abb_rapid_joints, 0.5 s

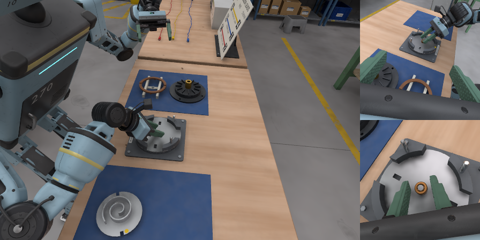R joints 83 29 -66 124 -142 72 34, 478 14 40, 47 55 -69, 76 -65 0, 34. L joints 33 44 45 132 -64 93 -27, 356 326 226, 41 -83 -38, -90 -43 -4, 109. Torso joints 342. Camera 666 -481 606, -16 70 -70, 96 27 6
T_ROB_R: MoveAbsJ [82.7,28.6,-65.7,124.5,-142.5,71.6,33.8], vmax, fine, tool0;
T_ROB_R: g_MoveTo 34.3;
T_ROB_L: MoveAbsJ [32.8,44.0,45.3,132.0,-64.0,92.8,-26.8], vmax, fine, tool0;
T_ROB_L: g_MoveTo 108.9;
Set_torso [342.4];

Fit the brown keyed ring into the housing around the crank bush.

T_ROB_R: MoveAbsJ [89.8,37.0,-57.8,129.3,-123.9,74.1,27.1], vmax, fine, tool0;
T_ROB_R: g_MoveTo 100.0;
T_ROB_L: MoveAbsJ [33.3,49.8,27.7,125.9,-73.8,96.2,-38.7], vmax, fine, tool0;
T_ROB_L: g_MoveTo 34.5;
